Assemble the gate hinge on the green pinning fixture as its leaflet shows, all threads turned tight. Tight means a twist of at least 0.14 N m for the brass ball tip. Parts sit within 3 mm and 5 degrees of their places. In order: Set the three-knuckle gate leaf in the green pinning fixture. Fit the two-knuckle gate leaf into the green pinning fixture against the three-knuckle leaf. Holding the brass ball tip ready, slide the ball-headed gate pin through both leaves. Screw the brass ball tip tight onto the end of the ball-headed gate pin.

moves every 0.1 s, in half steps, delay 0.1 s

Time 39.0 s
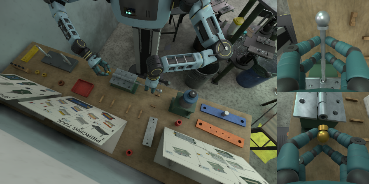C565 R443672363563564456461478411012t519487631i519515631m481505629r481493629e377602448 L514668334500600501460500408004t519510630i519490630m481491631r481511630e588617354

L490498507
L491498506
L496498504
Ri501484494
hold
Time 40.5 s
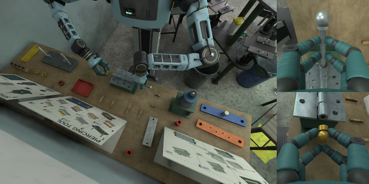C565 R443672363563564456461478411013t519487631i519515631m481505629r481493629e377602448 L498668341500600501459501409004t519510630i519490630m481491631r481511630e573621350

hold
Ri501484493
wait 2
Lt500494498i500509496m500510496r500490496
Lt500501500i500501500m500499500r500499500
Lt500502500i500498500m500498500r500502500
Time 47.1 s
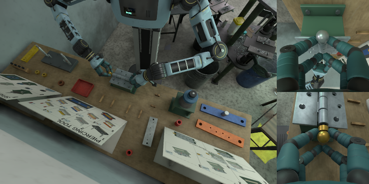C565 R447672361562566458463477410012t519487631i519516631m481505629r481493629e377606446 L488664345441577525462500408013t518513631i519485631m481494628r481506628e590626362

R504500501507500499500t500512495i502479490m500489493r500512494 Lt500488495i500518493m500510495r500490495
R504500501517500494500t500513495i502478490m500488493 Lt500486494i500520492m500511494r500488494
R504500501530500488500i502478490m500487493r500513494 Li500520491m500512494
R504498501541500482500i502478489r500513493
R504498501550500479500i502478489
R503496503554498478500i502478489
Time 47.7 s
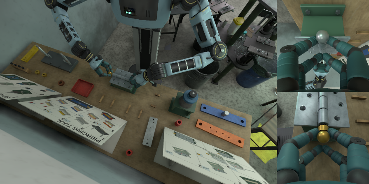C565 R447672362567568470462497408012t518487631i519515631m481504628r481493628e378610442 L488664345441577525462500408012t518513631i519485630m481494628r481506628e590626362

R503496503554498478500i502478490e513536456
R504496504554500478500i502479490
R503498503554500478500t500514494i502479490
R503498503555500479500i502479490
R503496503557500478500i502479490
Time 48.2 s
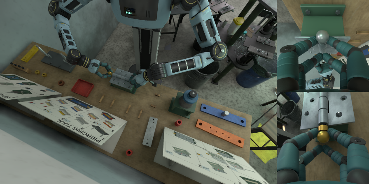C565 R447671363578563496465538414012t518487631i519515630m481504628r481493628e382618434 L488664345441577525462500408012t518513631i519485630m481494628r481506628e590626362

R503496503554500478500i502479490
R503496503555500476500i502479490
R503498503554500478500i502479490
R501496501553498479500i501479490
R501496501544498482500i501479490
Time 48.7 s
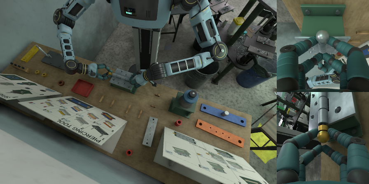C565 R448671363587546519474574437012t518487631i519515630m481504628r481493628e387624425 L488664345441577525462500408012t518513631i519485630m481494628r481506628e590626362

R500496503533500488500i501479490
R500498503518500493500i501479490
Ri501479490
Ri501479490
Ri501479490
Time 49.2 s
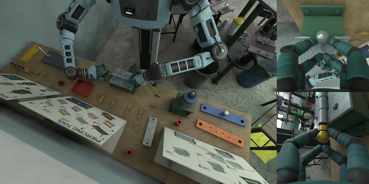C565 R448670364590535527481586452012t518487631i519515630m481504628r481493628e389626421 L488664345441577525462500408012t518513631i519485630m481494628r481506628e590626362

Ri501479490
Ri501479490
R497498503i501479490
R496500504i501479490
Ri501479490
Ri501479490
Ri501479490
Ri501479490
Ri501479490
Ri501479490
R500498503i501479490
Ri501479490
Ri501479490
Ri501479490
Ri501479490
Ri501479490
Ri501479490
Rm500489493r500512493 Lm500511494r500489494
Rt500510496i500485494m500493496r500508496
R499500501t500503499i500495499m500499499r500501499
R496500501494502500500t500499500i500501500m500503500r500496500
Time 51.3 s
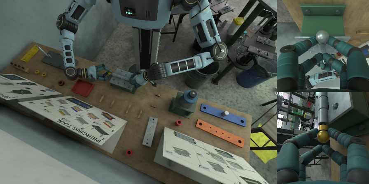C565 R448670364590535527481586452013t519487631i519516631m481505628r481493628e389626421 L488664345441577525462500408012t518513631i519485630m481494628r481506628e590626362

R497500503479506504500t500496500i500503500m500505500r500494500
R499502504460512505500t500495499i500504499m500506500r500494500
R501504504436520506500t500496499
R503508503418524505500t500498500
R503508500404524502500i500499501m500506502r500496502
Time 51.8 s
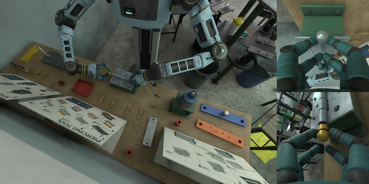C565 R448671364590544505472566430022t519481630i519520630m481511628r481486628e385623432 L488664345441577525462500408012t518513631i519485630m481494628r481506628e590626362

R501510499394522500500i500499501m500507502r500495502
R503510494384516499500
R502510490377510500500m500505501
R500506486371504503500m500502501r500498501e545552560
R497504483367498507500
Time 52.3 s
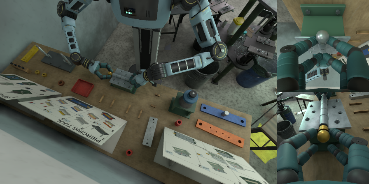C565 R448673361589529464464493407022t519481631i519519631m481518630r481482630e387625449 L488664345441577525462500408012t518513631i519485630m481494628r481506628e590626362

R497500483363490514500
R497496483360484523500
R499490484361482533500e564566485
R500484486361482541500e550548476
R502480490364486547500e537534481
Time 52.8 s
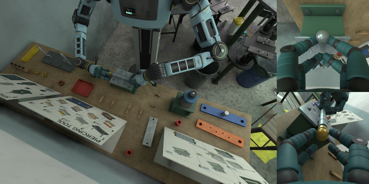C565 R447671357591503459482412456022t519481631i519519631m481519631r481481631e401640450 L488664345441577525462500408012t518513631i519485630m481494628r481506628e590626362

R501478496365490551500e533526488
R501478501369494553500e530520499
R503478506376498551500e527516507
R504482507392500544500e524512510
R506486509412500536500
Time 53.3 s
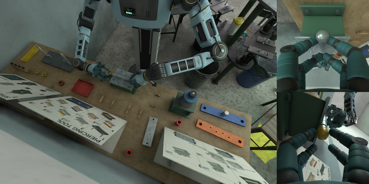C565 R448667357593500462518412545022t519481631i519519631m481519631r481481631e407644450 L488664345441577525462500408012t518513631i519485630m481494628r481506628e590626362

R503492506445500524500
hold
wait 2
Rt500501500i500498500r500501500
Rt500505500i500495500m500496500r500505500
Ri500495500
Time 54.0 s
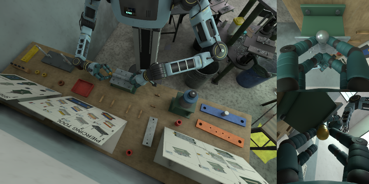C565 R448666357593500462527428564019t519483631i519518631m481518631r481482631e409645451 L488664345441577525462500408012t518513631i519485630m481494628r481506628e590626362

Rt500505500i500495500m500496500r500505500
R501498501501500499500t500499500i500499500m500496500r500505500
R501498501503500497500m500496500r500505500
R500500500509500497500m500496500
R499504499528500489500t500508498i500491497m500494498r500506498
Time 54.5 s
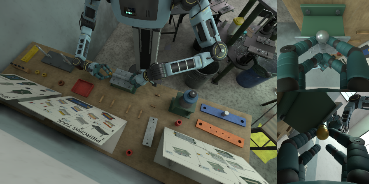C565 R448666357593500462526427563017t519483631i519516632m481512631r481489631e409645451 L488664345441577525462500408012t518513631i519485630m481494628r481506628e590626362

R497508497553500479500t500513496i500483493m500487494r500512494
R499512496584500465500t500516493i500477489m500483490r500517490
R499518496609500454500t500514494m500486492r500514492e473486484
R499520499624500449500t500515494i500477489m500487493r500513493e469484486
R500522503631500447500e468482487
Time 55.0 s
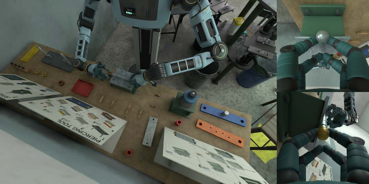C565 R448669356593500462503400509012t518486631i519514631m481506628r481495628e405643449 L488664345441577525462500408012t518513631i519485630m481494628r481506628e590626362

R501520507632500446500e472482491
R503520511632498446500e473480493
R506518514632500446500e473480496
R507514518632498446500e472478497
R508510520632500446500
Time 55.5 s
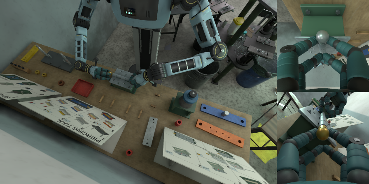C565 R448673358593500462469442425012t518486631i519514631m481506628r481495628e399639448 L488664345441577525462500408012t518513631i519485630m481494628r481506628e590626362

R508506523632500446500e482482507
R508500523632500446500e490488513
R508496523632498446500e496492516
R507490521632498446500e496492516
R508488520632500446500e497492517
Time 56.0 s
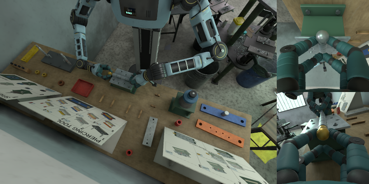C565 R450673362593500462466542416012t518486631i519514631m481506628r481495628e396636450 L488664345441577525462500408012t518513631i519485630m481494628r481506628e590626362

R506484517632500446500e496490518
R506480514632500446500e498494518
R504478510633500445500e496492513
R503476506633500445500e494492508
R500476500632500446500e493492504
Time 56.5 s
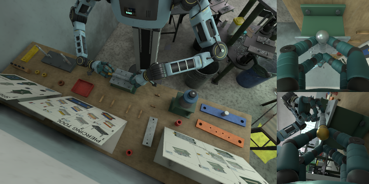C565 R451669365592500462496600492012t518486631i519514631m481506628r481495628e395634453 L488664345441577525462500408012t518513631i519485630m481494628r481506628e590626362

R497476497632500446500e493494501
R496478493632500446500e493494496
R496482490629500446500e493494493
R494486489615500452500e497498491
R494490489597500461500e500502492
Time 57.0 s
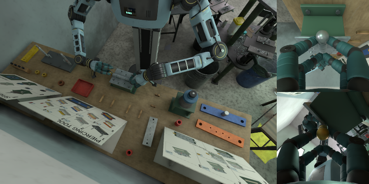C565 R450665363593500462530559575012t518486631i519514631m481506628r481495628e394632453 L488664345441577525462500408012t518513631i519485630m481494628r481506628e590626362

R496494493562500475500
hold
hold
hold
hold
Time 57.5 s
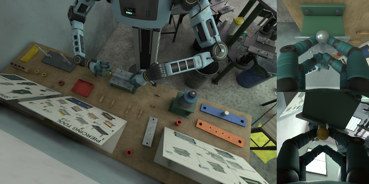C565 R450665362593500462535533587012t518486631i519514631m481506628r481495628e394633452 L488664345441577525462500408012t518513631i519485630m481494628r481506628e590626362

R500500503499500501500t500511496i499483493m500491496r500510496
R500500503491500503500t500504499i500494498m500497499r500503499
R503502506470500512500t500499500i500501500m500501500r500499500 Lt500486494i499519492
R504504510443500522500t500497500i500503500m500503500r500497500
R506508514411500537500t500495500i500504500m500504500r500496500
R506512514384500547500
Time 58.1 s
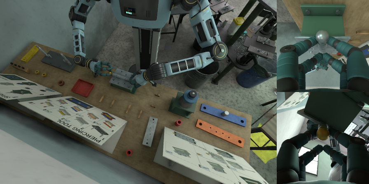C565 R450665363593500462530560574018t518483631i519517631m481509628r481492629e396635454 L488664345441577525462500408012t518513630i519485631m481494628r481506628e590626362

R506518514368502554500t500498500m500504500r500496500 Li499520492
R504522510361500555500m500506501r500493501
R503524506361500555500m500506502r500493502
R501524501362500557500m500506502r500493502
R499522496362500557500e544530493
